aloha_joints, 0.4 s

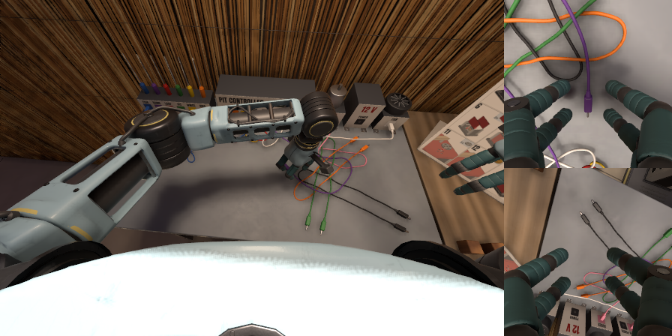R joints 69 122 -57 135 108 -93 -91, 260 -423 214, 0 0 -100, -30 96 0, 40, tips 18 -28 131, 19 28 131, -19 28 131, -19 -29 131. L joints 69 -7 -85 80 68 -94 31, 368 -131 46, -1 0 -100, -58 81 1, 36, tips 18 26 131, 19 -26 131, -19 -26 131, -19 26 131. Torso joints 714. Base. Head 0 63. Camera 115 -3 544, 45 0 -89, 0 -100 0
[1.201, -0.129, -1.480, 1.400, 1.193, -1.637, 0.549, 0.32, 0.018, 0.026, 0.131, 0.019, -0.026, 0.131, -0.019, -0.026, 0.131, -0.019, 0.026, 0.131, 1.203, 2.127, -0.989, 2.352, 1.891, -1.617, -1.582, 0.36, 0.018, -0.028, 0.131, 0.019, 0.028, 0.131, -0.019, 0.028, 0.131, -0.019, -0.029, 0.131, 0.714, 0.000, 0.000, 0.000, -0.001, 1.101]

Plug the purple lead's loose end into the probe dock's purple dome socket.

[1.137, -0.095, -1.476, 1.365, 1.207, -1.563, 0.469, 0.20, 0.018, 0.019, 0.131, 0.019, -0.018, 0.131, -0.019, -0.018, 0.131, -0.019, 0.018, 0.131, 1.203, 2.127, -0.991, 2.355, 1.890, -1.614, -1.580, 0.36, 0.018, -0.028, 0.131, 0.019, 0.028, 0.131, -0.019, 0.028, 0.131, -0.019, -0.029, 0.131, 0.714, 0.000, 0.000, 0.000, -0.001, 1.100]
